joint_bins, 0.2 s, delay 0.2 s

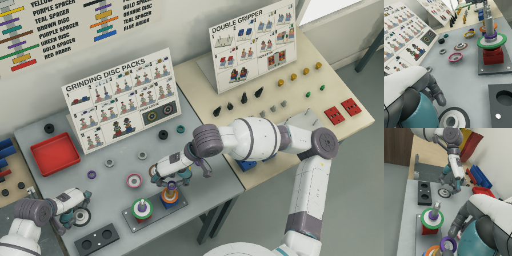R joints 125 51 -67 124 102 -76 19, 562 -58 158, -20 1 -98, 50 86 -9, 13, tips 25 34 134, 26 79 136, 9 56 78. L joints 127 70 -89 112 113 -60 -20, 657 250 34, -15 -9 -98, -50 87 0, 25, tips 24 -26 133, 25 -90 136, 9 -54 93. Torso joints 280. Base. Camera 86 334 1676, 36 -33 -87, -50 -86 11

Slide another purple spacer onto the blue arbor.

123 129 126 130 123 131 127 0 128 128 128 128 128 128 128 128 128 128 128 128 128 128 128 128 54 128 128 128 128 128 128 128 128 128 128 128 128 128
